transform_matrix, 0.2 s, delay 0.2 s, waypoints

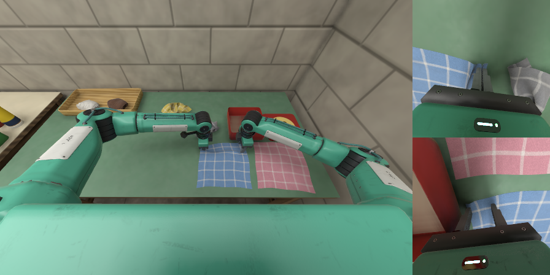R 527 -194 14, 1 0 -100, -100 -3 -1, 46. L 523 15 13, 0 0 -100, 100 3 0, 2. Base. Head 0 54. Camera 128 -1 660, 58 0 -81, 0 -100 0
right matrix: 0.035 -0.999 0.005 0.527 -0.999 -0.035 0.001 -0.194 0.000 -0.005 -1.000 0.014; gripper: 0.046
left matrix: -0.035 0.999 0.003 0.523 0.999 0.035 -0.002 0.015 -0.002 0.003 -1.000 0.013; gripper: 0.002
base: 0.000 0.000 0.000
head: 0.002 0.949

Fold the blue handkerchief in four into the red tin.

right matrix: 0.033 -0.999 0.006 0.527 -0.999 -0.033 -0.003 -0.194 0.003 -0.006 -1.000 0.010
left matrix: -0.041 0.999 -0.005 0.523 0.999 0.041 0.005 0.015 0.005 -0.005 -1.000 0.011; gripper: 0.000
base: 0.000 -0.001 0.000
